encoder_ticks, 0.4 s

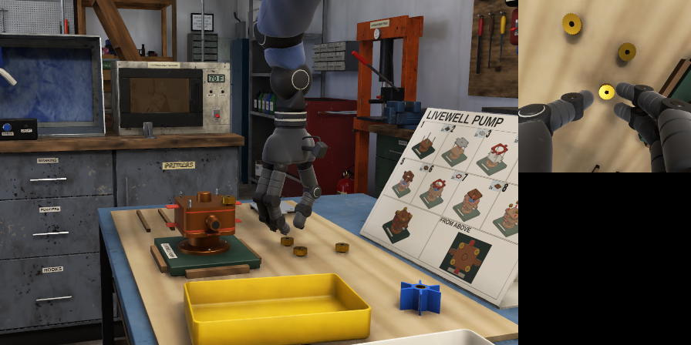R joints 112 13 -122 103 -60 15 -14, 732 25 59, 0 0 -100, -98 -19 0, 27, tips 0 -26 177, 15 24 178, -15 24 178. Torso joints 655. Base. Camera 152 -927 331, 47 87 -16, 88 -47 1
3327,2200,662,3218,1364,2221,1891,27,0,-26,177,15,24,178,-15,24,178,655,0,0,2048

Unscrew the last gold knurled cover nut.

3325,2234,733,3245,1291,2223,2229,27,0,-26,177,15,24,178,-15,24,178,656,0,0,2048
